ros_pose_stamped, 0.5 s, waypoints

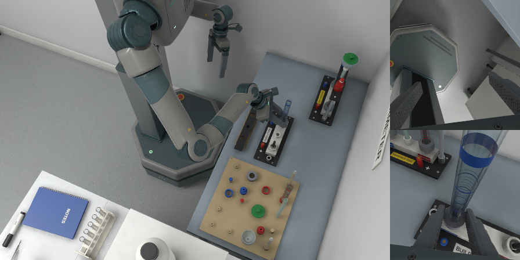R 579 -26 831, 62 18 -76, 29 -96 1, 40. L 200 117 837, 3 -39 -92, 71 -64 29, 128. Base. Camera 635 -850 2309, -24 38 -89, 91 41 -6
right_pose: {position: {x: 0.5786, y: -0.0257, z: 0.8309}, orientation: {x: -0.929, y: -0.137, z: -0.340, w: 0.047}}
right_gripper: {position: 0.0399}
left_pose: {position: {x: 0.1998, y: 0.1166, z: 0.8368}, orientation: {x: 0.904, y: 0.378, z: -0.062, w: 0.188}}
left_gripper: {position: 0.1280}
base: {forward: 0.0000, left: 0.0000, turn_left: 0.000}

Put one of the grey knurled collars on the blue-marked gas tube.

right_pose: {position: {x: 0.5786, y: -0.0257, z: 0.8289}, orientation: {x: -0.939, y: -0.002, z: -0.343, w: -0.003}}
right_gripper: {position: 0.0549}
left_pose: {position: {x: 0.1996, y: 0.1166, z: 0.8370}, orientation: {x: 0.906, y: 0.374, z: -0.063, w: 0.186}}
base: {forward: -0.0002, left: -0.0005, turn_left: 0.000}
